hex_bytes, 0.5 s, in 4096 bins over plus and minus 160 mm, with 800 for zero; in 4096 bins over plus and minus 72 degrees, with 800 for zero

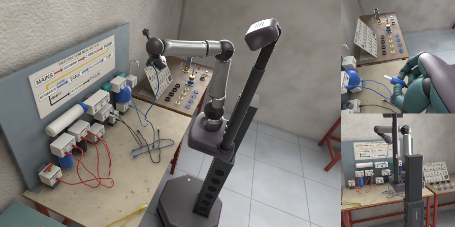R -30 533 1063, -44 81 38, 74 9 66, 0, tips 18 38 105, 18 59 108, 6 45 62, -10 44 55, -22 42 51. Base. Camera 1161, 9 62 78, 99 -14 0

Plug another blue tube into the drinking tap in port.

94CA788B27EF7F97F3FFF800800800800800800800800800800800800800800800800800800
